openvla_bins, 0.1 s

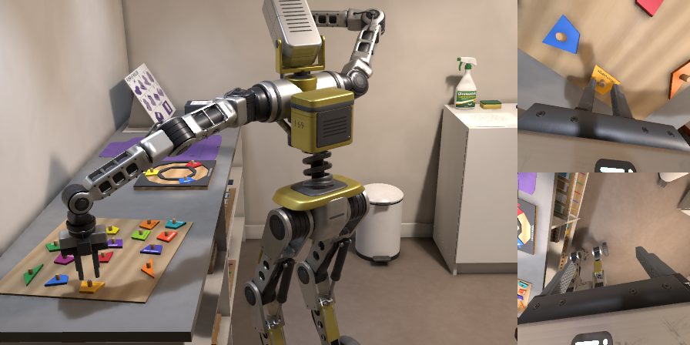R 141 -379 2264, 3 94 35, 83 -22 51, 110. L -428 254 1486, 2 92 40, 96 -13 25, 28. Base. Camera 794, -3 -94 -35

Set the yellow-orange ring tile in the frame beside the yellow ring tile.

128 128 128 128 128 128 255 127 132 129 128 128 128 64 128 128 128
